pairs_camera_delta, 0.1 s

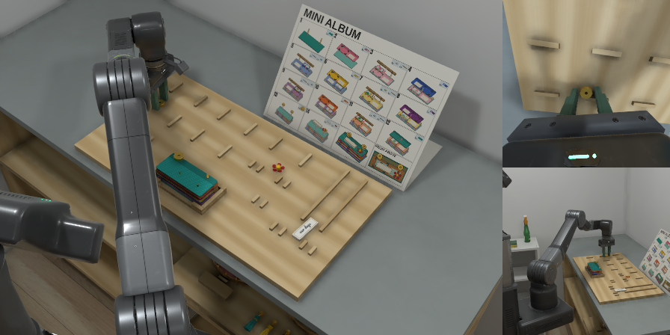R -239 -175 1670, 0 68 73, -45 66 -61, 31. Camera 1145, 0 -68 -74

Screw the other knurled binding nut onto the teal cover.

position x=+0 y=+0 z=+0 grip=-14
